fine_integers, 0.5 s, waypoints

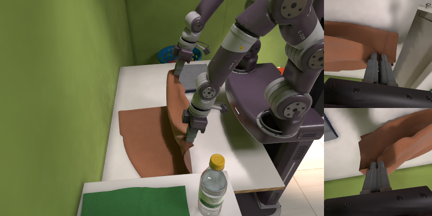R 362 -145 265, 31 0 -95, 0 100 0, 4. L 352 174 186, 20 -1 -98, 4 100 0, 9. Base. Camera 448 699 776, -1 -76 -65, -100 5 -5
36191,-14496,26532,28,28240,13,372,35154,17381,18555,625,29363,-29,850,0,0,0

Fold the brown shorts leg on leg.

38274,-14504,24029,18,28254,8,0,36541,17361,17065,216,29744,-3,676,-46,0,1
